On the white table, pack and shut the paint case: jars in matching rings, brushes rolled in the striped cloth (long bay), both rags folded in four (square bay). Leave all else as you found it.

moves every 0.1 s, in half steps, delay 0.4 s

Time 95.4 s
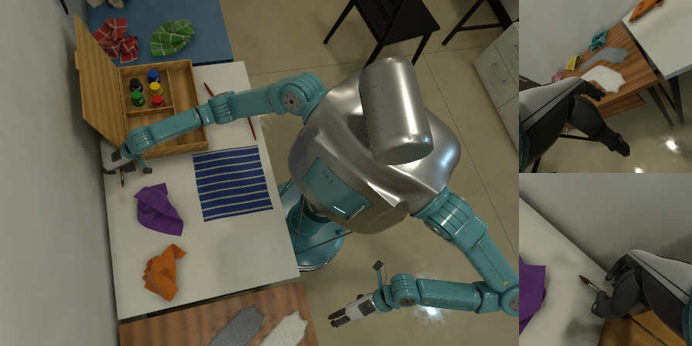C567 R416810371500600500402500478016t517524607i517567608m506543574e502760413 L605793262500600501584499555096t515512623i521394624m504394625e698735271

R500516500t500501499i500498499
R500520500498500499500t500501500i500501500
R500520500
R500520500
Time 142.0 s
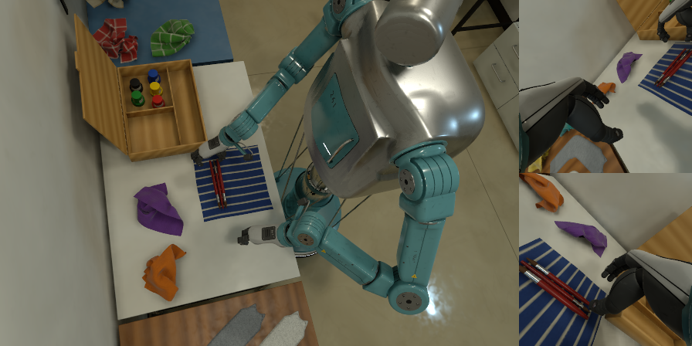C567 R492793381500600500403500477042t515519624i521574625m504577625e558741446 L529767311500600501600499506047t515484624i521423626m504423625e617725274

R491500512t500502500i500498500m500499500 L467530535499494502500t500501500m500501500
R491502512t500501500i500499500m500499500 L466532532t500494499i500505499m500503499
R493502512t500502500i500499500m500499500 L466532532499496502500t499500500i500501500m500501500
R491502512t500501500i500501500 L466532532500494500500t500495499i500504499m500502499
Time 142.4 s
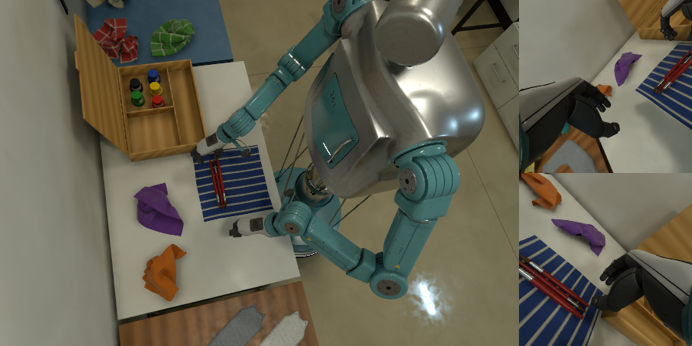C567 R490793383500600500403500476033t515522624i521570625m504571625e557740448 L522773317501600501600499509034t515478624i521429626m504429625e610732283

R492504510 L466532532500492500500t500501500i500498500m500500501
R492506510499498502500 L467534530500494500500
R492508510 L468536528499494502500t500501501
R492510510i500499500 L466536528499494502500
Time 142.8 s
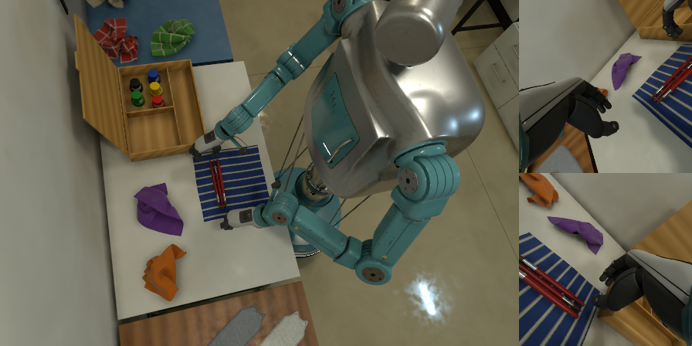C567 R488794385500600500403500476030t515524624i521569625m504569625e557740450 L514780325500600501599500513028t515475624i521433625m504431625e604737292

R492514510 L468538526500496500500
R492518510 L469542525500496500500
R493522508 L471544521500494500500
R492524505 L472544517500494500500
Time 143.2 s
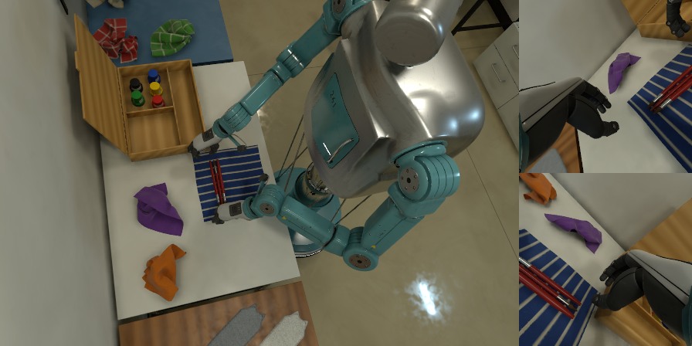C567 R487795387499600500403499475030t515524624i521570625m504569625e556740451 L508787330500600500599500517030t515476625i521431625m504431626e598740300

R492528505 L473544515499494502500
R491530507 L473546515499494502500
R493526506 L473542515
R494520504 L479534511500496500500
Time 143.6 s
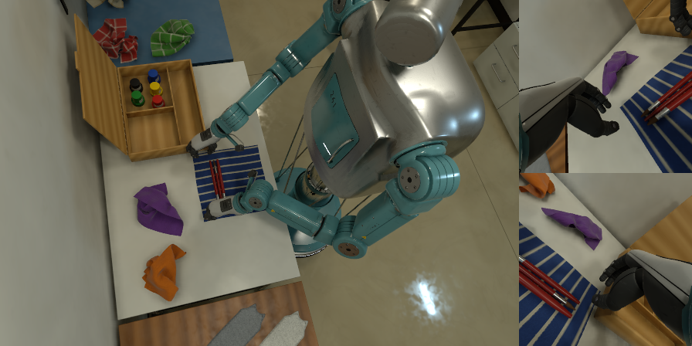C567 R485801389500600500403500475030t515524624i521569625m504569625e556740451 L501797335501600500598499521030t515476625i521431625m504431626e592741308

R497514503 L486522508
hold
L499502502
hold
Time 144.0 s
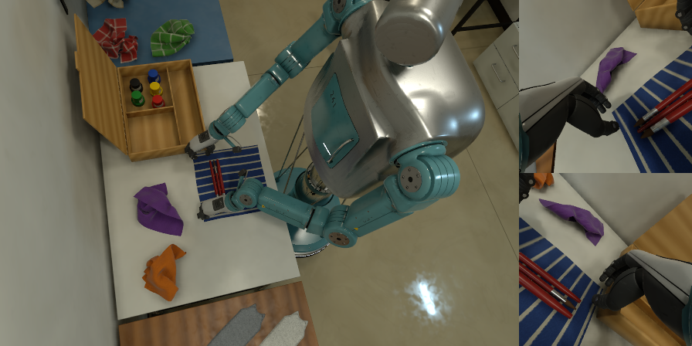C567 R484805390500600500403500475030t515524624i521569625m504569625e555740449 L497805337500600500597500524030t515476625i521431625m504431626e586740315

hold
R500508500 L501508498
R500516500 L501516498
R501520498499500497500 L500520500
R500520500 L500520500
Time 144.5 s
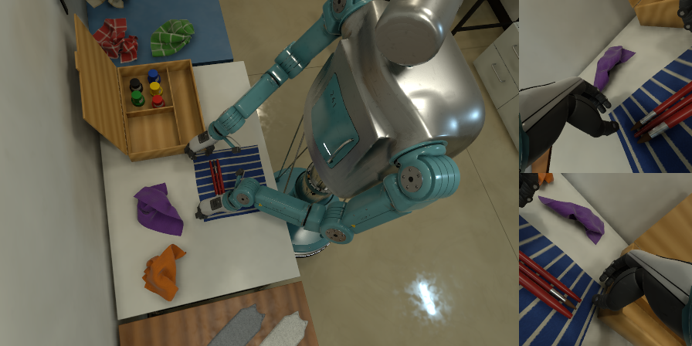C567 R484806390499600500403499475030t515524624i521569625m504569625e555740449 L496806338500600500597500525030t515476625i521431625m504431626e585740316

R500520500 L500520500
R500518500 L500518500
R500512500 L500512500
hold
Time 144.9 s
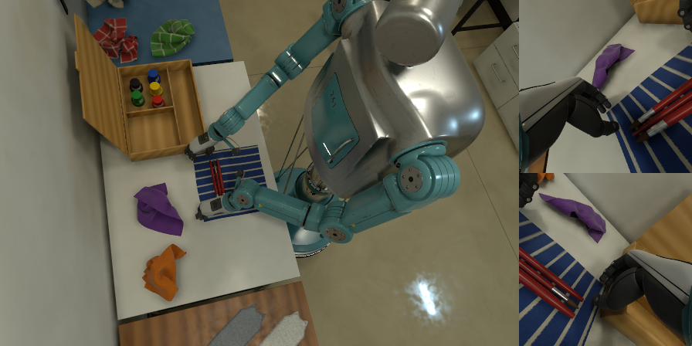C567 R484809390501600500403500475030t515524624i521569625m504569625e555740448 L496809338500600500597500525030t515476625i521431625m504431626e584740317

hold
hold
R500502500
L502504501
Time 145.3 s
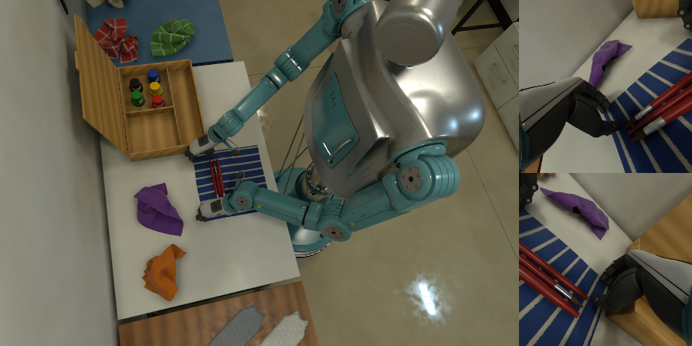C567 R484812390501600499403500475030t515524624i521569625m504569625e555740447 L496812338500600500597500525030t515476625i521431625m504431626e584740318

R500504500 L502506501
L500508500
R500504500 L500508500
Ri500501500 Lm500499500
R500506500 Lt500500499
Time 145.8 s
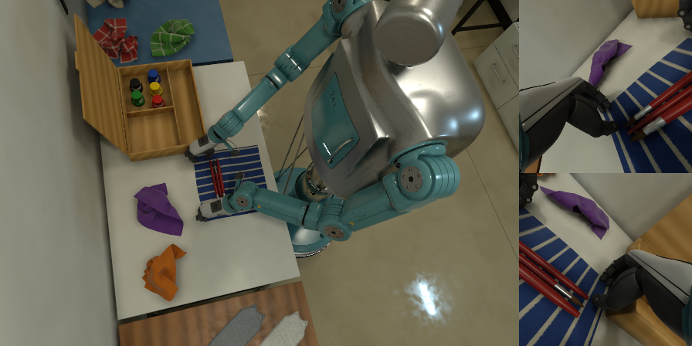C567 R484813390501600500403500475030t515524624i521569625m504569625e555740446 L496813338500600500597500525030t515476625i521431625m504431626e584740318

hold
Rm500501500
Lt501499500i500500501
hold
Ri500502501 Lt501498500m499500500
Rm500501501 L503506499t501494499i500503499m500502499
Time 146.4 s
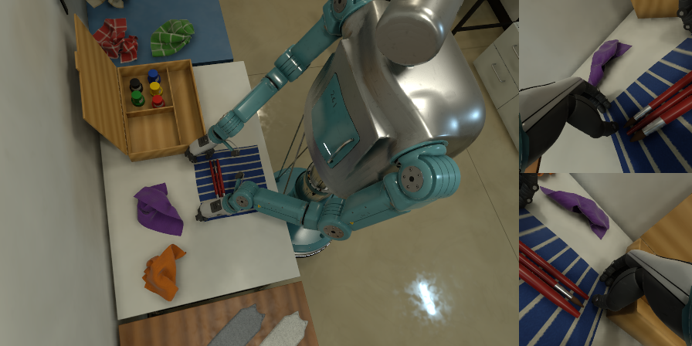C567 R484813390500600499403500475030t515524624i521569625m504569625e555740446 L496813338500600500597500525030t515476624i521431625m504431625e583739318

L503506499501500498500t500496499i500502499
Lt500498500m500502500
Lt500501500i500499500
Rt500503500i500498500m500497500 Lt500500501i500500501
Rt500505500i500495500m500495500 Lt500494499i500504500m500502500
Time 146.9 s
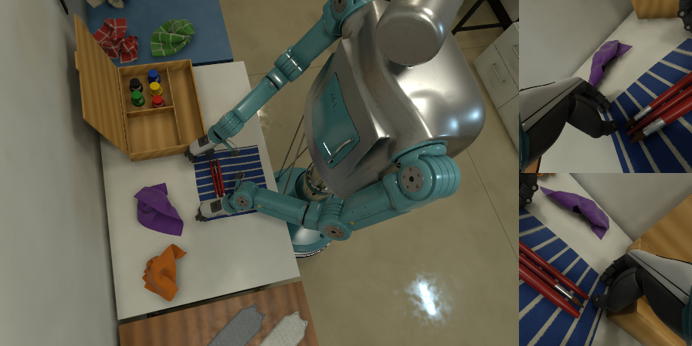C567 R483813390500600499403500475030t515524624i521568625m504569625e555740446 L496813338499600500597500525024t516472623i521433625m504433624e584740318

Rt500505500m500495500 L503506499t501487497i500509498m500505499
Rt500505500i500495500m500495500 L503508499t501483495i500512497m501507498
Rt500505500i500495500m500495500 Lt501486495i500510497m500506498
R504508501i500495500m500495500 Lt501491497m500504499
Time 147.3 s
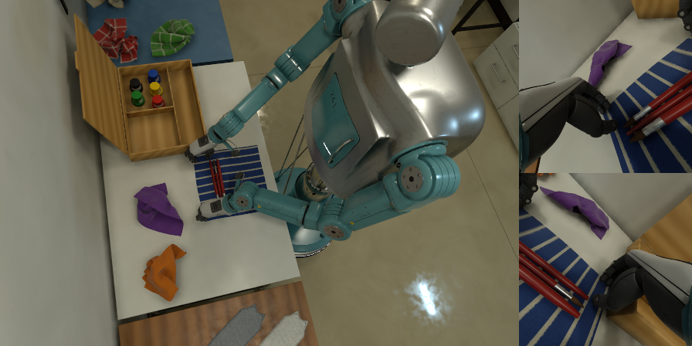C567 R483813390500600499403500475026t515526624i521567625m504567625e555740446 L496813338500600500597500525023t516471624i521434625m504434625e584740318

Rt500505500i500495500m500495500 L500504500i500504499m500503500
Rt500505500i500495500m500495500 L500506500
Rt500505500i500495500m500495500 Lt500494499i500505499m500503500
Rt500506500i500494500m500495500 Li500506499
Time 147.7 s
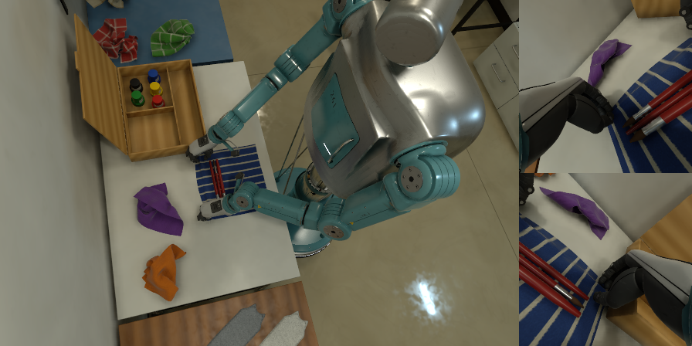C567 R483813390500600499403500475014t515531625i521560625m504560625e555740446 L496814338500600500597500525000t516457620i521444623m504441623e583740318

Rt500506500i500494500m500495500 L503508499t501493498m500503500
R501508503t500506500i500494500m500494500 L503508499t501492497i499507498
Rt500507500i500493499m500494500 Lt501491497i499507498m500503500
R501506503t500509499i500494498m500494499
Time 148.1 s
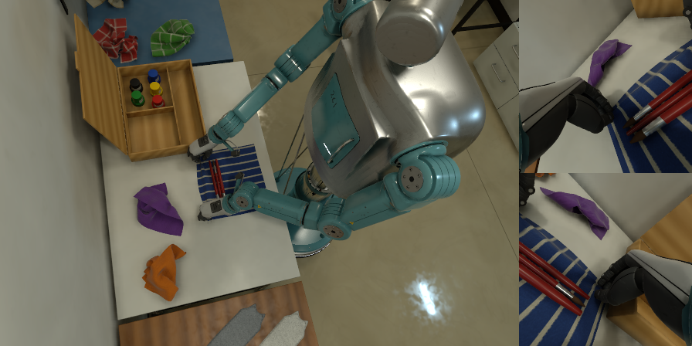C567 R483813390500600499403500475004t515536625i521555626m504555626e555740446 L496813338500600500597500525000t516457621i521445623m504444623e583739318

Rt500506499i500497499m500499499 L503508499t501490497i500508498
R501508503t501513496i499492497m500496498 Lt501489496m500502500
Rt502520492i499488495m500494497 L503508499i500509497
Rt502525489i498485493m501492496 L503508499m500502500
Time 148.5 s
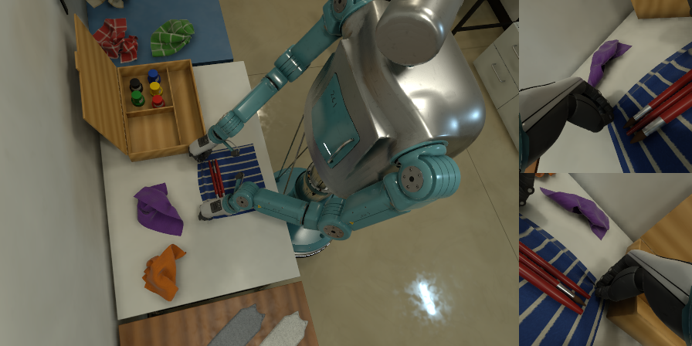C567 R484813390500600499403500475000t515539626i521550626m504549626e555740446 L496813338499600500597501525000t516457621i520445624m504447623e583739318

Rt502525490 Lt501488495m500502499
Li499509496
L503506499
R499506502
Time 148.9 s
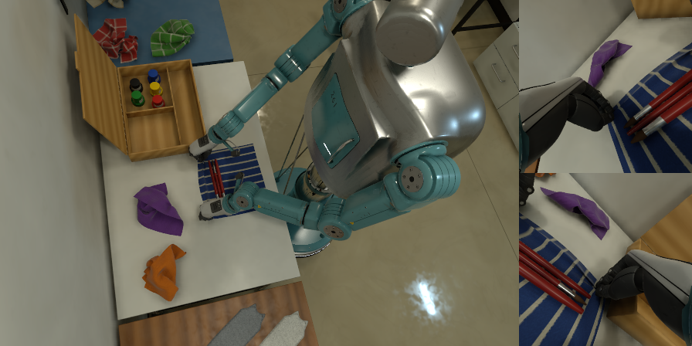C567 R484813390501600499403500475000t515540625i523547625m504548625e555740446 L496813338499600500597501525000t516457622i521445624m504448623e583739318

L503508499
hold
Ri497492496
hold
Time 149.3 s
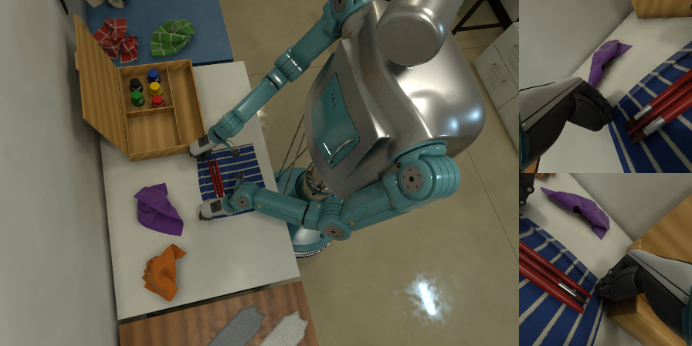C567 R484813390501600499403500475000t514541625i522543623m505548625e555740446 L496813338500600500597500525000t516457622i521445624m504448623e583740318

hold
Ri496494497
hold
R501504503 L503506499
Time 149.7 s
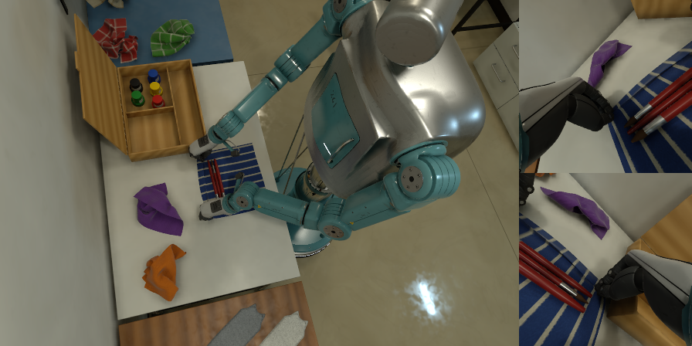C567 R484813390501600499403500475000t513542625i523542623m505548625e555740446 L496813338499600500597500525000t516457622i521445624m504448623e583740318

R503500503 L504502500
R503496503 L506498500
R503490503 L508492501
R506486502502500501500 L508486501
R506486502 L508484501
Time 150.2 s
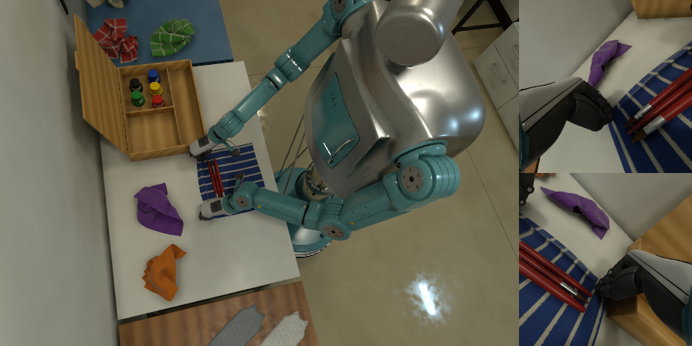C567 R484813390501600499403500475000t513542625i522543623m505549625e555740446 L496813338500600500597500525000t516456622i521445624m504448623e584740318

R504486501 L506486500
R504486501 L506486500
R504488501 L506486500
R504492501 L506490500
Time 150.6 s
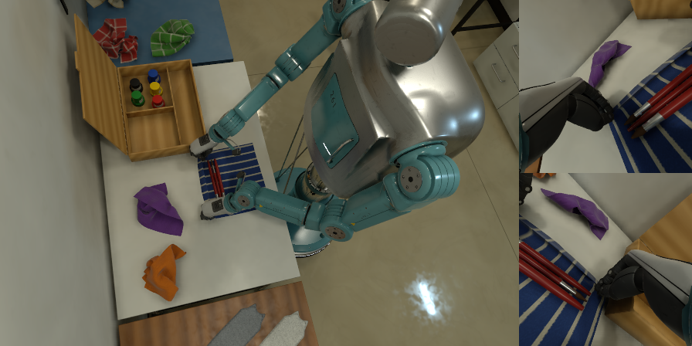C567 R485810391500600500403500475000t513542625i522543623m505549625e556740448 L498811338500600500597500525000t516456622i521445624m504448623e586740317

R502494501 L504494501
hold
hold
hold
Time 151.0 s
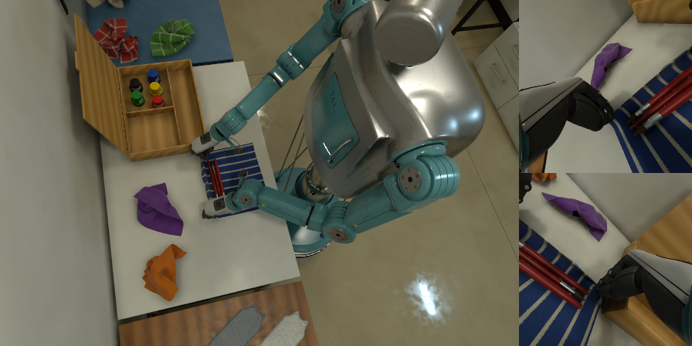C567 R486808391500600500403500475000t513542625i522543623m505549625e557740449 L499808338500600500597500525000t516456622i521445624m504448623e588741316

hold
R504500501 L504500501
R507498503 L507498503
R514496503499502502500 L512496502
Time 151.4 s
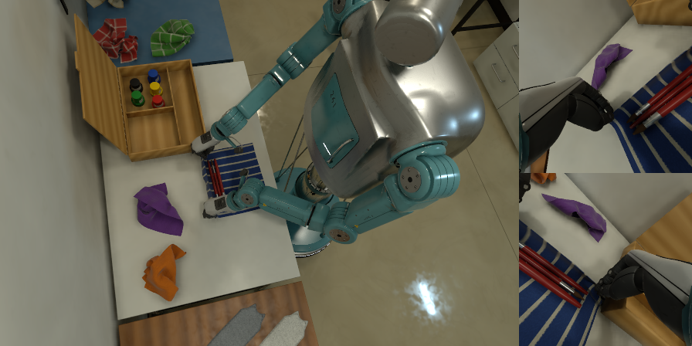C567 R486807391500600500403500475000t513542625i522543623m505549625e557740449 L499808338500600500597500525000t516456622i521445624m504448623e588741316

R516496504 L514494503
R518498505 L516496504
R516498504 L516496504
R516498504 L516498504498500499500
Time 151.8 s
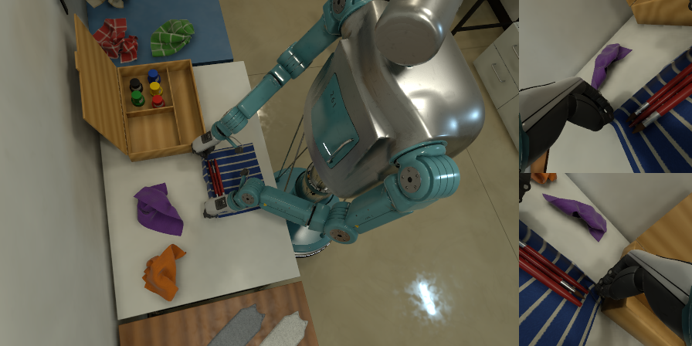C567 R487807391500600500403500475000t513542625i522543623m505549625e558740450 L500807339500600500597500525000t516456622i521445624m504448623e589741316

R518500505 L516498504
R518502505 L518500505
R516502504 L516500504
R516504504 L516504504
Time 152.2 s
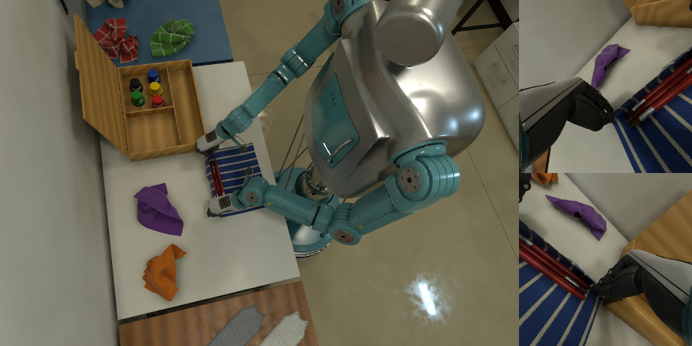C567 R490806392499600500403499476000t513542625i522543623m505549625e561741452 L503806340500600500597500525000t516456622i521445624m504448623e592742316

R518504505 L516506504
R516504504 L518506505
R516506504 L516506504
R514506503 L514506503
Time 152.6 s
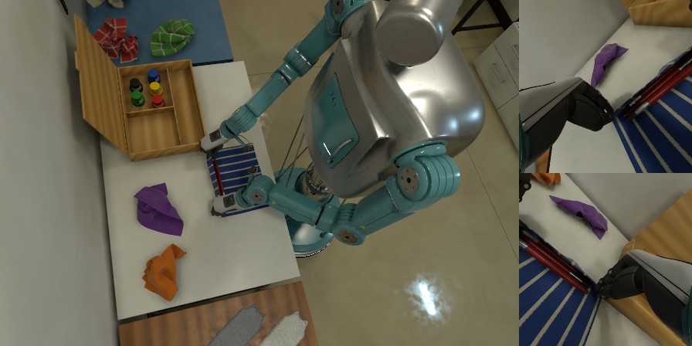C567 R494807393499600500403499476000t513542625i522543623m505549625e564742454 L507806340500600499597500525000t516456622i521445624m504448623e595743316

R509504504 L507504503
L504502501
hold
hold
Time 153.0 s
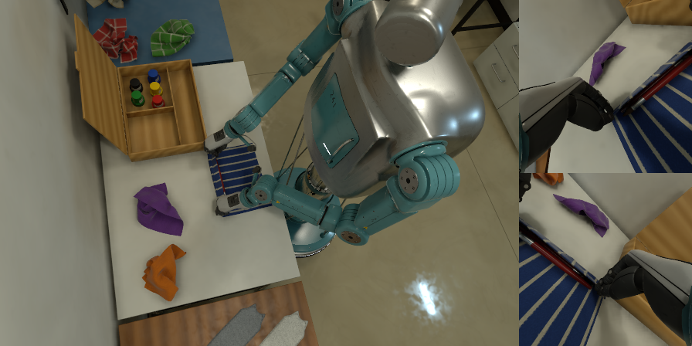C567 R497808394500600500403500476000t513542625i522543623m505549625e566742455 L510808341500600499597500525000t516456622i521445624m504448623e598743316

hold
hold
hold
hold
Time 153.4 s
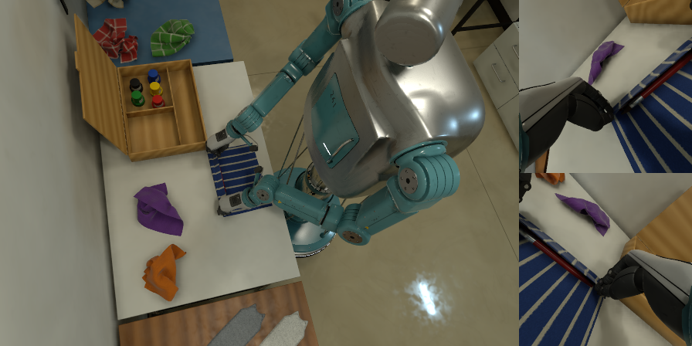C567 R498808394499600500403499476000t513542625i523543623m505549625e567742455 L511808342500600499597500525000t516456622i521445624m504448623e599743316

hold
R504500500 L504500501
R510500502 L510500502
R514502503 L515502501
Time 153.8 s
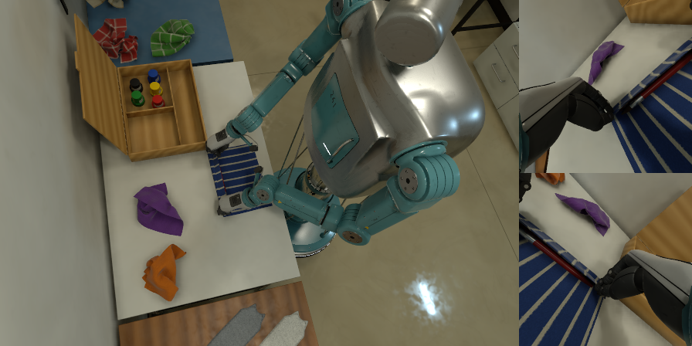C567 R498808394499600500403500476000t513542625i523543623m505549625e567742455 L511808342500600499597500525000t516456622i521445624m504448623e599743316

R515504506 L518504503
R517506506501498498500 L518506505
R517506506 L516508504502500501500
R516508504 L514510503
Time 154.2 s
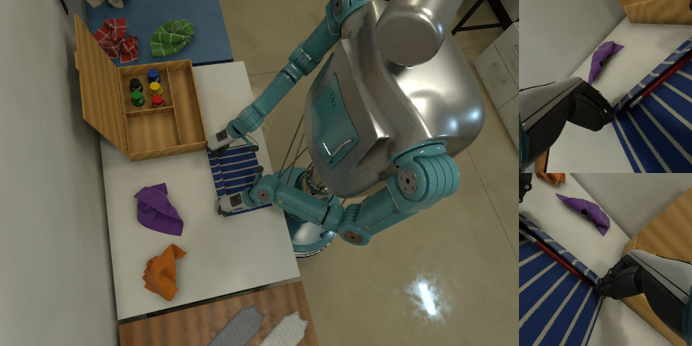C567 R499808394499600500403499476000t513542625i522543623m505549625e568742456 L512808342500600500597500525000t516456622i521445624m504448623e600743316

R514510503 L515512501
R509510504 L510510502
R507508503 L506508500
L504504501
